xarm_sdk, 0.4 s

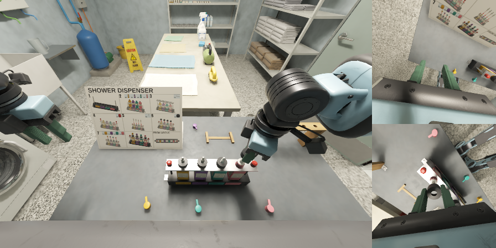R 365 -186 998, 0 0 -100, -87 49 0, 33. L 382 358 1054, 1 -1 -100, 15 -99 1, 42. Base. Head 0 48. Camera 182 0 1333, 67 0 -74, 0 -100 0
right.set_servo_cartesian([365.1, -186.4, 997.7, -179.9, -0.1, -119.3])
right.set_gripper_position(253)
left.set_servo_cartesian([381.6, 358.0, 1054.1, 179.4, -0.6, 8.9])
left.set_gripper_position(327)
base.move(0.0, 0.0, 0.0)
head.move(0.0, 48.0)

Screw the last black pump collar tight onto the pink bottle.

right.set_servo_cartesian([364.6, -186.4, 993.7, -179.8, 0.0, -118.9])
right.set_gripper_position(2)
left.set_servo_cartesian([381.5, 357.8, 1054.1, 179.4, -0.5, 8.9])
